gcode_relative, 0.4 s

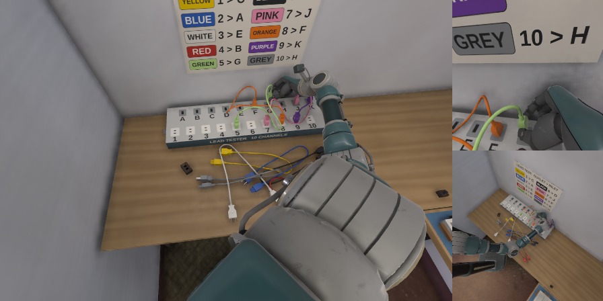R 431 -641 92, 46 47 -76, 69 -72 -3, 7, tips 14 31 124, 18 60 125, 7 45 63, -10 43 55, -22 42 50. Base. Head -45 57. Camera 101 -56 693, 38 -38 -84, -71 -71 0

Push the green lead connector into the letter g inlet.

G91 G1 X-1.9 Y0.0 Z0.9 A0.0 B0.0 C0.0 S0.0
M100 (thumb) -1.0 -8.0 4.0
M100 (index) -1.2 8.0 4.0
